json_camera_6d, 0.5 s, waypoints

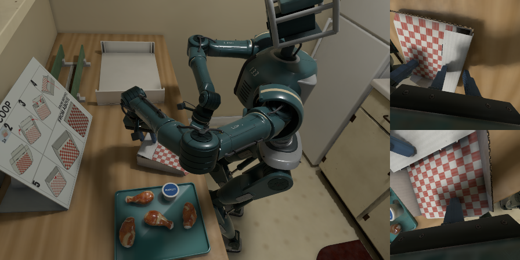R -35 61 987, -41 79 45, 16 -43 89, 0. L -171 31 935, 6 60 80, -97 -15 18, 38. Base. Camera 737, 12 -72 -68
{"right": {"position": [-0.035, 0.061, 0.987], "rotation": [-0.896, -0.440, -0.052, 0.158, -0.426, 0.891], "gripper": 0.000}, "left": {"position": [-0.171, 0.031, 0.935], "rotation": [-0.223, 0.789, -0.572, -0.973, -0.145, 0.180], "gripper": 0.038}, "base": [0.000, 0.000, 0.000]}

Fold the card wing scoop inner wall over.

{"right": {"position": [-0.037, 0.068, 0.994], "rotation": [-0.900, -0.433, -0.048, 0.162, -0.435, 0.886], "gripper": 0.000}, "left": {"position": [-0.171, 0.042, 0.944], "rotation": [-0.222, 0.788, -0.574, -0.973, -0.141, 0.182], "gripper": 0.038}, "base": [0.000, 0.000, 0.000]}
